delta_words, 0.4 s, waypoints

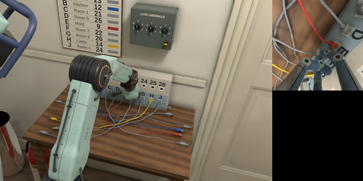R 23 780 1034, 12 88 46, 22 -47 85, 19, tips 0 26 107, 11 8 147, -11 7 147. Base. Camera 843, 3 57 82, 100 -6 0

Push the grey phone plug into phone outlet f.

R right 1 up 1 away 4 tipaway 0 open 17t500500501i511506500m488508500 B500500500
